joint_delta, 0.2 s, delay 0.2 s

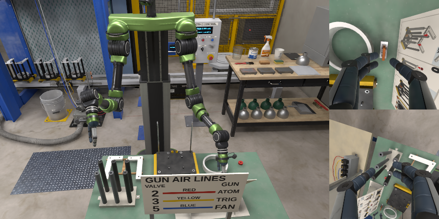R joints 13 26 110 23 -82 149, 674 -307 437, 34 -5 -94, -87 -39 -29, 38, tips 0 -28 145, 12 27 146, -12 27 146. L joints 21 18 69 15 -49 151, 613 412 105, 0 7 -100, 100 -1 0, 24, tips 0 21 146, 12 -20 147, -12 -20 147. Torso joints 748. Base. Camera 1552 48 1221, -83 1 -56, 3 100 -2

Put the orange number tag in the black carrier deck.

R500500500500500500499t500500500i500500500m500500500 L498508448509543487499t500501500i500499500m500499500 B500500500
